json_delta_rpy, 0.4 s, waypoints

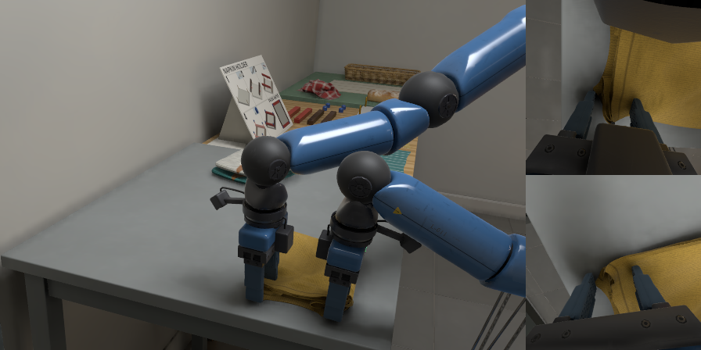R 518 211 19, -1 -9 -100, -7 -99 9, 55. L 389 210 18, 7 -9 -99, -1 -100 9, 55. Base. Camera 314 917 480, 27 -90 -34, -95 -31 6

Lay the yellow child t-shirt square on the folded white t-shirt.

{"right": {"position": {"x": 0.0, "y": 0.5, "z": -2.7}, "grip": 0.49}, "left": {"position": {"x": 0.2, "y": -0.3, "z": -3.6}, "grip": 0.49}, "base": {"forward": 0.0, "left": 0.1, "turn_left": 0.0}}
